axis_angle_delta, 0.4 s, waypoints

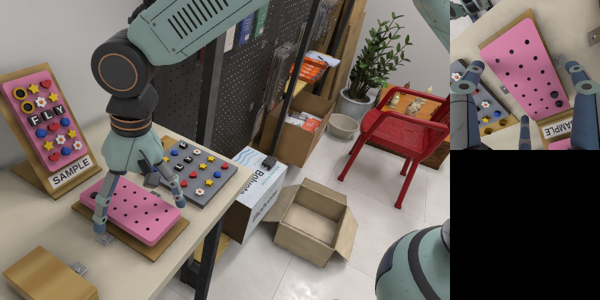R 430 354 36, -2 0 -100, 68 73 -1, 142, tips 0 -81 147, 70 40 147, -71 41 147. Base. Camera 71 549 464, 52 -60 -60, -67 -73 15

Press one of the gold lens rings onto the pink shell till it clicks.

position: 0.1 -0.1 1.1; rotation: -0.20 -0.98 0.00 0.7; gripper: 12.3; thumb: 0.0 1.2 0.0; index: -0.9 -0.6 0.0; middle: 1.0 -0.5 0.0
base: 0.0 0.0 0.0
